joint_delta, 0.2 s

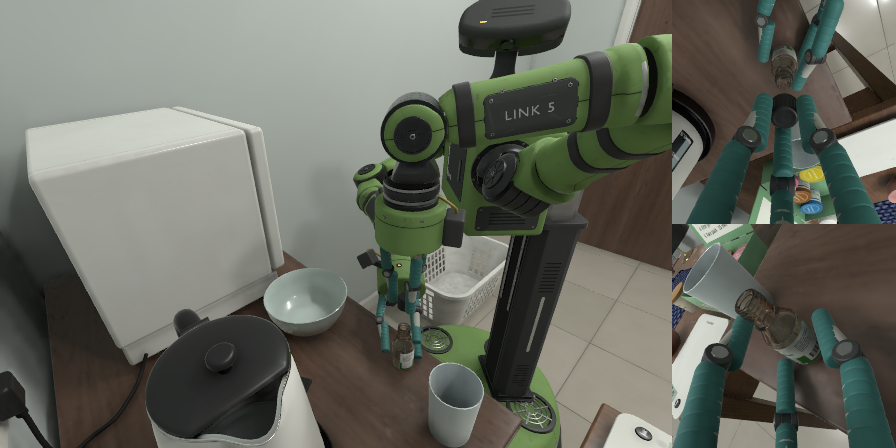R joints 68 -20 -93 84 -146 25 43, 279 412 856, 0 95 -31, 99 -4 -11, 50. L joints 26 133 -23 121 128 -79 141, 284 421 959, 0 0 -100, -73 -68 0, 22. Torso joints 574. Camera 331 785 1272, 10 -87 -48, -99 -8 -6

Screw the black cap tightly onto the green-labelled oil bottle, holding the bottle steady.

R498500500499499500500500 L500499498502498502501479
